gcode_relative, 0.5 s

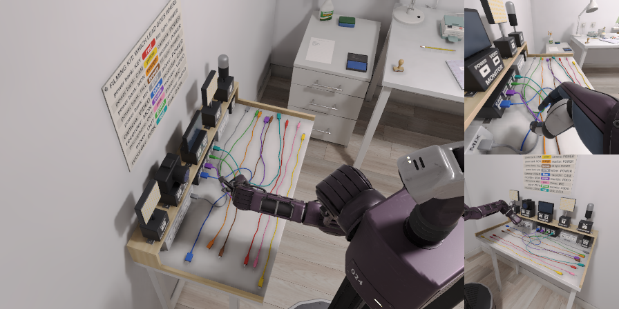R 119 -564 890, 35 -54 -77, -91 -40 -13, 12, tips 13 22 104, 13 57 105, 6 36 62, -9 34 55, -18 33 50. Base. Camera 510 113 2048, -32 -53 -78, -85 52 0

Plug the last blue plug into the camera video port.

G91 G1 X44.6 Y16.1 Z-12.5 A-1.2 B1.6 C26.9 S14.5
